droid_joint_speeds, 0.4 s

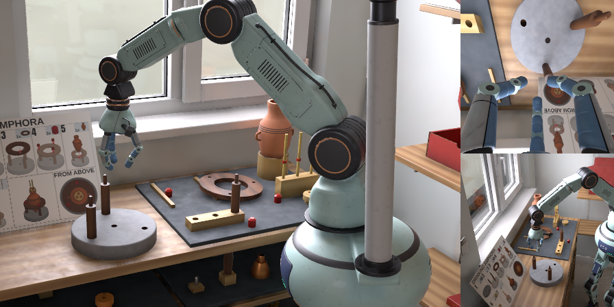R joints 25 38 81 4 55 -27, 533 -242 188, 3 0 -100, 100 1 3, 38, tips 0 -27 146, 23 14 147, -23 14 146. Torso joints 304. Base. Camera 166 1370 830, 4 -94 -35, -100 -6 4

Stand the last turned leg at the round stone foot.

[0.26, -0.44, 0.76, 0.03, -0.28, -0.31, 0.73, 0.000, 0.000, 0.000, 0.000, 0.000, 0.000, 0.000, 0.000, 0.000, 0.000, 0.000, 0.000, 0.000]
